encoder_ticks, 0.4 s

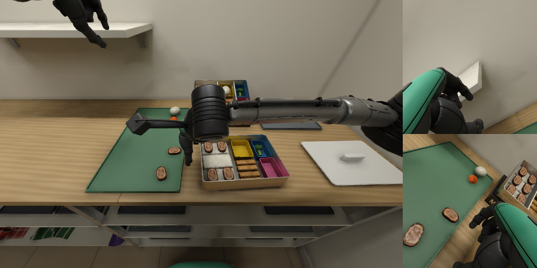R joints 101 30 -86 126 58 -84 88, 411 41 99, -2 10 -100, 98 20 0, 41, tips 15 9 124, 15 85 125, 6 44 74, -10 40 66, -21 39 60. L joints 128 69 -84 124 57 -72 60, 532 219 364, 58 0 -81, -81 -1 -58, 21, tips 16 -22 124, 15 -72 126, 6 -43 74, -10 -40 66, -21 -39 60. Torso joints 224. Base. Head 0 34. Camera 153 0 400, 74 -1 -67, -1 -100 0
3198,2390,1064,3482,2708,1089,3044,41,15,9,124,15,85,125,6,44,74,-10,40,66,-21,39,60,3509,2833,1096,3458,2698,1233,2730,21,16,-22,124,15,-72,126,6,-43,74,-10,-40,66,-21,-39,60,224,0,0,2048,2044,2433

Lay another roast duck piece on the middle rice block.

3215,2198,1037,3367,2702,1063,3037,41,15,9,124,15,85,125,7,44,74,-10,40,65,-21,39,60,3508,2833,1095,3460,2697,1234,2731,20,16,-22,124,15,-71,125,6,-43,74,-10,-40,67,-21,-39,60,225,0,0,2048,2045,2432
